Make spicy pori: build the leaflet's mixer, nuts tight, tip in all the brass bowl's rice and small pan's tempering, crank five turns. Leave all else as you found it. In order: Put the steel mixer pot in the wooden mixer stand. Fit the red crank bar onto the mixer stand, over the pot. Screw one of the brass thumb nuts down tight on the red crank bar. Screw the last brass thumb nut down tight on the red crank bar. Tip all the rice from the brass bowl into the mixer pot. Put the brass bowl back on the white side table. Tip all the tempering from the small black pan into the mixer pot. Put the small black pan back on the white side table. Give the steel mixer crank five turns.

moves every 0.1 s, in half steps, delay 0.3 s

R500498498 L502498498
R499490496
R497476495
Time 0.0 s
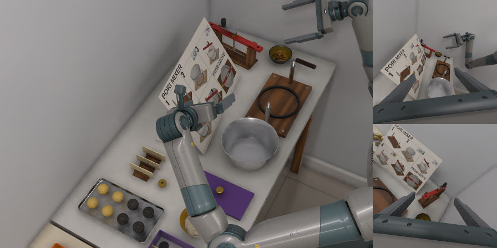C552 R571804602413545521502460592128e664843554 L500778491539552576590461480128e508788376

R480460489 L501498496
R455450482 L501498496
R430446473
R415450467
R421458469
R438468474
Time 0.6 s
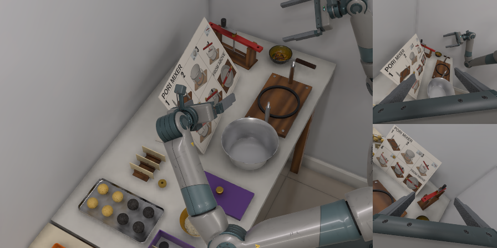C552 R568799601413545521502460592128e661841559 L500778491539552576590461480128e508788376

R463478482
R482488490
hold
hold
hold
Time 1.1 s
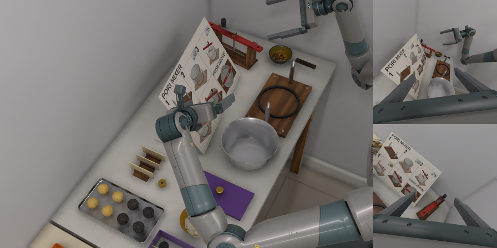C552 R554792596413545521502460592128e649836567 L500778491540552576590461480128e508788376

hold
hold
R503498497
R503496495
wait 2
R503496497
hold
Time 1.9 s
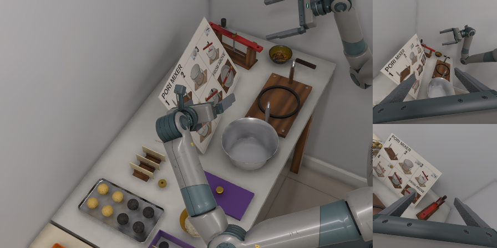C552 R553791596413545521502460592128e648836567 L500778491539552576590461480128e508788376

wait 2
B501503500
B505512502
B510524504
B514536505
B518546506
B521554508
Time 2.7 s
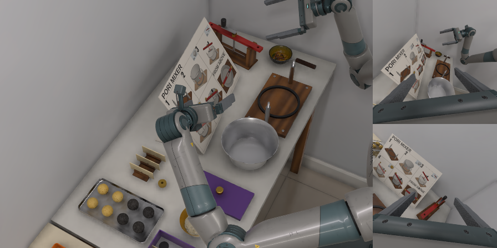C552 R552791595413545520501461592128e647836566 L500778490539552576590461480128e507788374

B522558509
B523560509
B523559508
B522557508
B519551508
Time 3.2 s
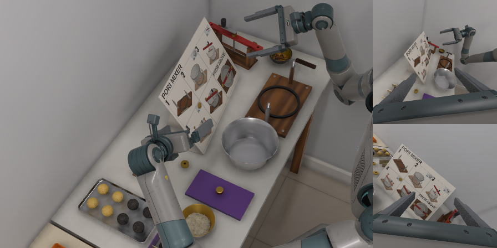C552 R531791570412545518499460592128e626836545 L481778464537552577590461483128e492788350

B516543507
B513532505
B508521503
B504509501
hold
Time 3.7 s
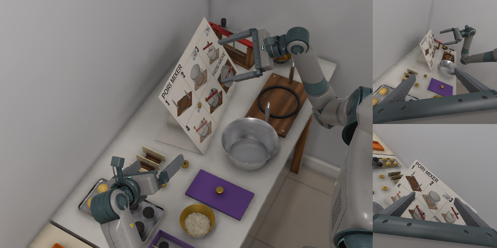C552 R508791542412545516496460592128e605836521 L461778435535552578591461485128e475788322

hold
hold
hold
hold
hold
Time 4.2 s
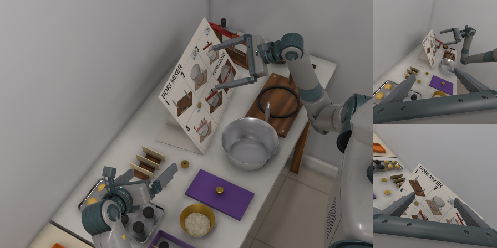C552 R504791538412545515496460592128e601836516 L458778431535552578591461486128e472788316

hold
hold
R494506490512496490460
R486514481527488479460
R475526464547478463460
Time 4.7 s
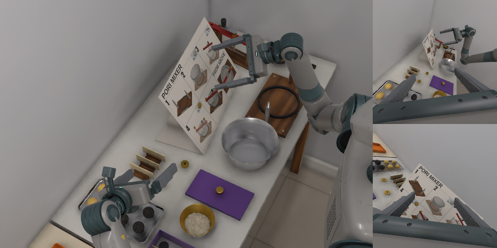C552 R504791538412545515496460592128e600836516 L457778430535552578591461486128e472788316

R473536447562468450460
R480544432572458440469
R490548422574450434500
R507550413571444429500
R518548410564440430500
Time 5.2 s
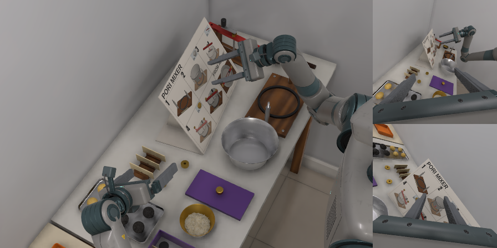C552 R500795533419555518479444580048e600829524 L457778430535552578591461486128e472788316

R525542415553442436500
R527534422541446443500e419420536
R526530428533452450500e428406538
R529528431529454451500e434388541
R531528431525452450500e431382536
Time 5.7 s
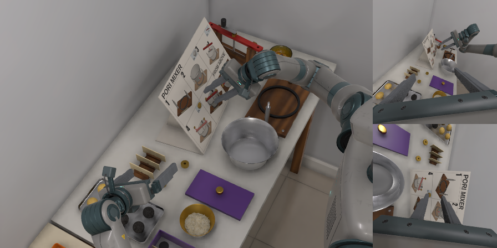C552 R500805517442578525429437532040e589808540 L457778430535552578591461486128e472788316

R534528428523450450500e423386524
R538532420520444445500e408392509
R542536409519438441500e391400493
R546542401517430432500e376408477
R548544394514422427500e365416461
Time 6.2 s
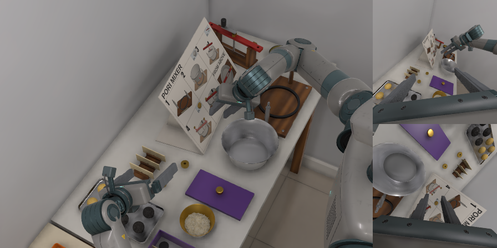C552 R506812503463589527407464491040e575787547 L457778430535552578591461486128e472788316

R547548396508418424500e366416448
R544554401502418425500e375420442
R536554420496428432500e396428443
R526550444493444447500e428446456
R517538469493464466500e457462472
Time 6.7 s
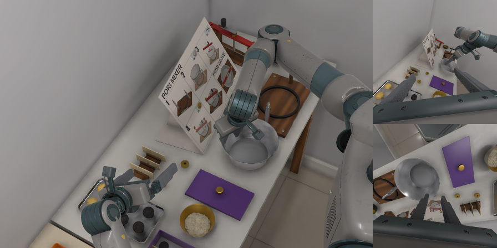C552 R514821484492596528418510444040e550769542 L457778430535552578591461486128e472788316

R511524486496480483500
hold
hold
hold
hold
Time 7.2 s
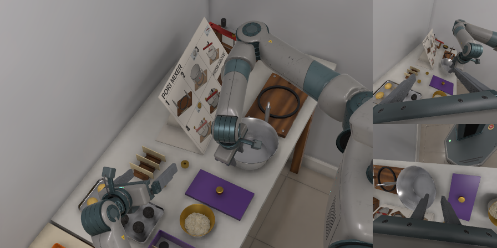C552 R519830473515595528451532419040e535758534 L457778430535552578591461486128e472788316

R501514504e503496503
R504534509e505492505
R508558518e514510511
R514574521e518526512
R514570521
R513560517
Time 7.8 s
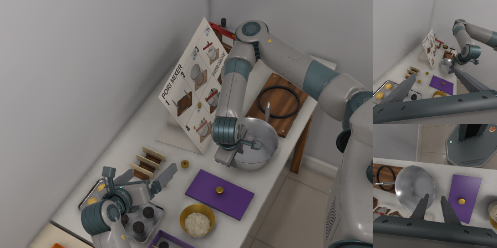C552 R519833473516595528453532418040e535757534 L457778430535552578591461486128e472787316

R510544512
R509534508
R505520505
hold
hold
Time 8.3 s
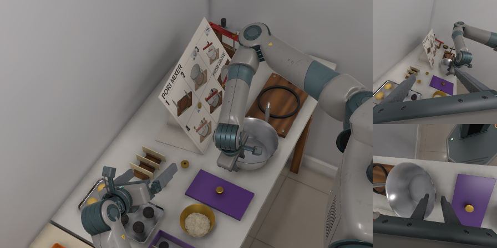C552 R521846477516595528453532418040e539762536 L457778430535552578591461486128e472788316

hold
R502498498500500500460
hold
hold
hold
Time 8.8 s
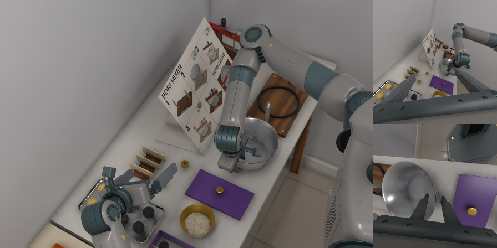C552 R522849478516595528453532418040e540764536 L457778430535552578591461486128e472788316

hold
hold
R501480496
R501456496
R501416496495502503500
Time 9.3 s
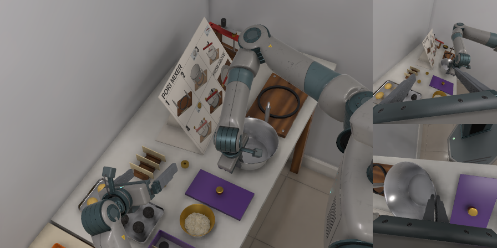C552 R522848478517594529453534418004e538764536 L457778430535552578591461486128e472788316

R502380500
R500354498505500497500
R502346500e495386495
R513352517e518376504
R526366538e549394521
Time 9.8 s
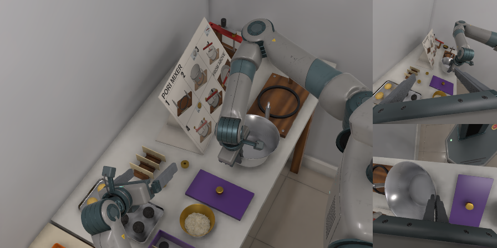C552 R522838478515595526452530418004e541758538 L457778431535552578591461486128e472788316

R546400571507500497500e585432543
R562436599e615474556
R573468618e642502564
R577486625e660520563
R579494628e665528550
